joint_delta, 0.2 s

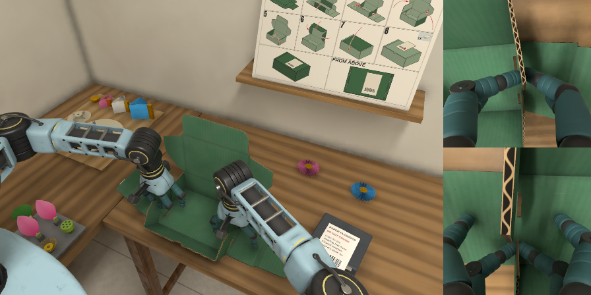R joints 71 41 -78 103 -109 89 149, 481 -144 779, 10 1 -99, -2 100 1, 93, tips 19 -58 132, 19 51 132, -19 7 125, -19 -7 125. L joints 87 30 -91 103 -100 85 158, 458 64 812, 11 -1 -99, 11 99 0, 0, tips 18 12 131, 19 -2 120, -19 -46 131, -19 45 131. Torso joints 573. Base. Camera 24 -354 1509, 66 36 -66, 45 -89 -3

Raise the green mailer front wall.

R491497491493487488500497t501503501i500500501m500487493r500513493 L482488485463461468502501t499482492i500508496m500500500r500500500 T499 B500500500
